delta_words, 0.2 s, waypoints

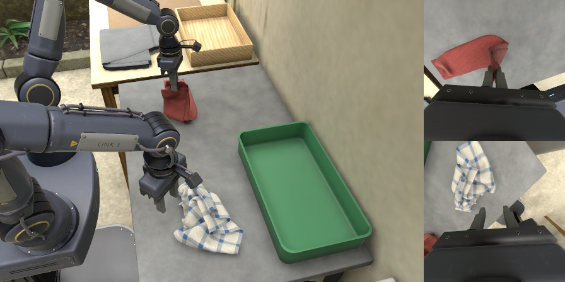R -101 721 489, 0 100 0, -52 0 -85, 40. L -122 775 987, 5 99 -14, -17 -13 -98, 6. Base. Camera 1714, 0 73 69, 100 0 0

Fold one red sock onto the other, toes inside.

R tipaway 0 L down 60 away 70 tipnear 8 ccw 14 tipleft 2 open 1 B500500500
